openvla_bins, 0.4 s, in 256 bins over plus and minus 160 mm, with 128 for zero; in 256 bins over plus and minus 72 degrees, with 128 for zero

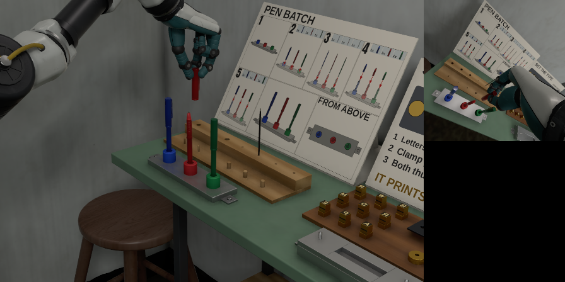R -33 -127 1180, 4 90 43, 78 -30 55, 2, tips 15 38 124, 24 53 126, 6 57 125, -10 41 57, -22 41 52. Base. Camera 579, 0 -92 -40

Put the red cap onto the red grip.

123 132 132 128 127 127 0 128 128 128 128 128 128 128 128 128 128 128 128 128 128 128 128 128 128
